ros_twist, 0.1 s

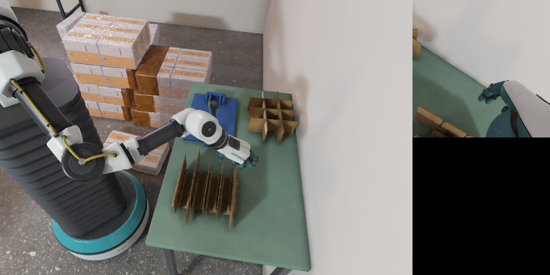R 463 -599 212, 10 4 -99, 72 -69 5, 82, tips 15 -2 124, 24 92 126, 6 97 125, -10 40 66, -21 39 60. Base. Camera 67 -929 917, 40 51 -76, 81 -58 4

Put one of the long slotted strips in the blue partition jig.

twist: {linear: {x: -0.044, y: -0.090, z: -0.170}, angular: {x: 0.00, y: 0.00, z: 0.00}}
gripper: {position: 0.062}
thumb: {thumb_x: 0.000, thumb_y: 0.048, thumb_z: -0.001}
index: {index_x: 0.000, index_y: -0.052, index_z: 0.001}
middle: {middle_x: 0.000, middle_y: -0.046, middle_z: 0.000}
ring: {ring_x: 0.000, ring_y: 0.000, ring_z: 0.000}
little: {little_x: 0.000, little_y: 0.000, little_z: 0.000}
cmd_vel: {linear: {x: 0.000, y: 0.000}, angular: {z: 0.00}}
